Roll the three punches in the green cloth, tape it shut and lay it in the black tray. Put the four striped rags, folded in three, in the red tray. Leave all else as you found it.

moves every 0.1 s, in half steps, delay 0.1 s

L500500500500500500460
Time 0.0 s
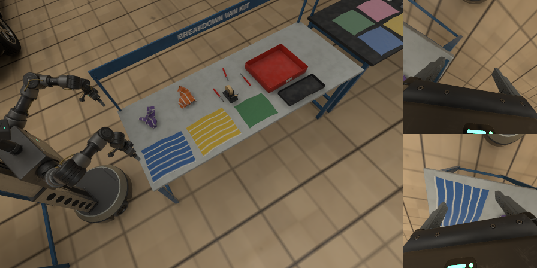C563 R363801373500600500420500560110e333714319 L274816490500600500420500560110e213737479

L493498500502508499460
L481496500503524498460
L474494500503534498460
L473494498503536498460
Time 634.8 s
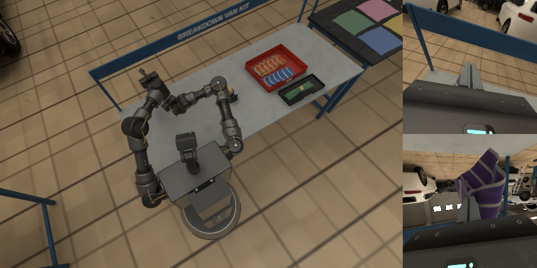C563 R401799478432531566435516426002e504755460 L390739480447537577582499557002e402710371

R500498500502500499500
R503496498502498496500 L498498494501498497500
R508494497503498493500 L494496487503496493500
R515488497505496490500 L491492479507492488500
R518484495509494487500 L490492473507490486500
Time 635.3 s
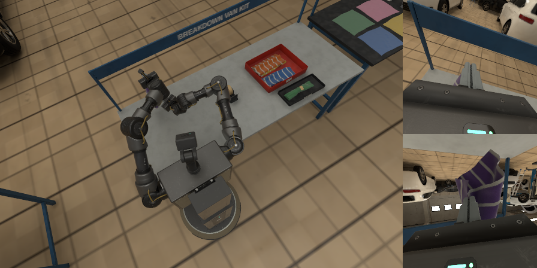C563 R402798478432532566437520425002e504754460 L389738478447538576581496558002e401710370

R521480496509492485500 L488492470508490483500
R524480496510492482500 L486492466509488480500
R523476495510492482500 L486492464510486479500
R525476494511492481500 L486492464512486478500
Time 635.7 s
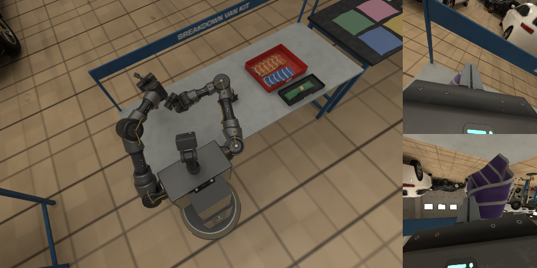C563 R407794477432535564444532424002e508749459 L386737472446540574574482564002e397707367

R526474495511492481500e515460486 L487494465510488479500
R524474496510494482500 L487496465509488480500e487484475
R521474496510492482500 L490498466510486479500e494480473
R522472493510492479500 L490498466510486479500e493480474
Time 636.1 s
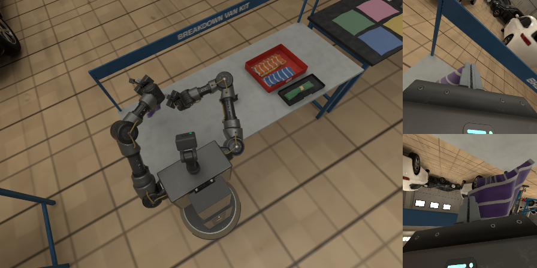C563 R412789476434539564453545424002e512741457 L384736465445542572564466568002e393704363

R522470493511492481500 L490498466510486479500e490482473
R520470494510492482500 L487498465510488479500e493482471
R520470494510492482500 L490502466510488479500e490484473
R522468493510492482500 L493502467510486479500
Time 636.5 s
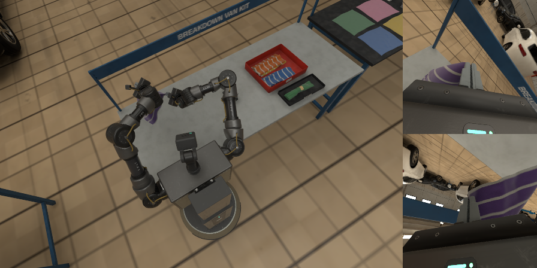C563 R416782475435543563465556425002e516734454 L382735458445544571552451570002e391700357

R519468493510492482500 L494502468510486479500
R517468494511492481500 L492502469510488479500e488490477
R516466492511492481500 L491504468510488479500e495484470
R517464489510492482500 L493504467510486479500e494486473
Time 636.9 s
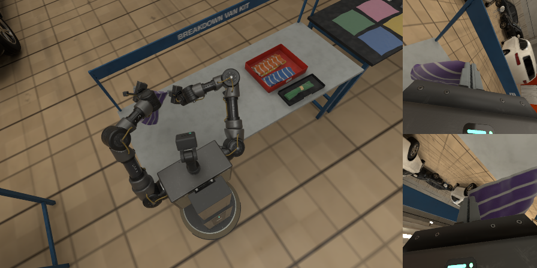C563 R420776474438547563478566428002e519728451 L380736451445547569537439570002e388698352

R517462489510492482500 L496504467510486479500e495486474
R516464492511494481500 L498506471510488479500e498486471
R513466491511494481500 L498506471510488479500e494488473
R512464490510492482500 L497506469510488479500
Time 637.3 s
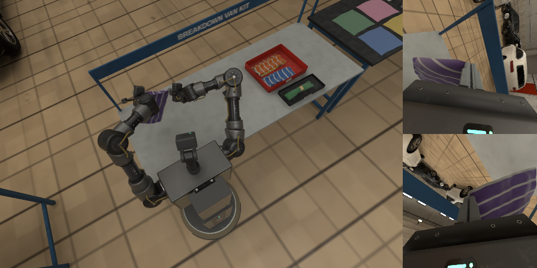C563 R424768472441550563491574433002e521722446 L380737445446550568520429567002e387695346

R511462488510492482500 L498508471510486479500
R512462490510492482500 L499508472509486480500
R511462488511492481500 L500508474509488480500
R510462486510492482500 L500508474510488479500
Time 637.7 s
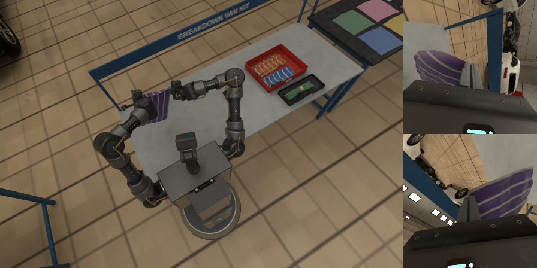C563 R426760469444553563505579438002e523716442 L379739438447552567503422563002e384694342

R509460487510492482500 L502508473510486479500e495492477
R507460486510492482500e501468468 L502508473510486479500e505488471
R509460485511492481500e499460458 L507510474510488479500e500490474
R507462486511492481500e499458453 L505510475510488479500e491496482
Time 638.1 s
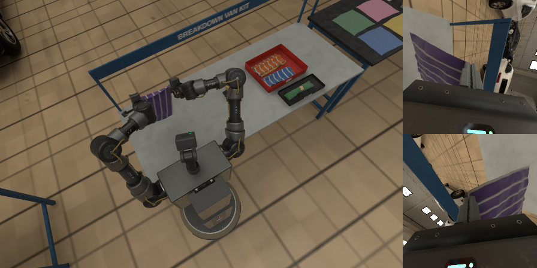C563 R428752466447556564519581445002e523710436 L379741433449555566485418556002e383693337

R505464485510494482500e498466461 L505508478510488482500
R501468487507494486500e497476469 L503508482508490483500
R503474491507496488500 L505508485506492487500
R503482493505496492500 L505504490503494491500
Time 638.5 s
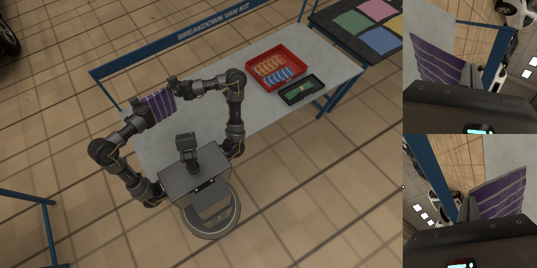C563 R429745464451557566531582452002e523703428 L380743429451557566470418548002e381692334

R502490496502498496500 L504502495501496494500
hold
hold
hold
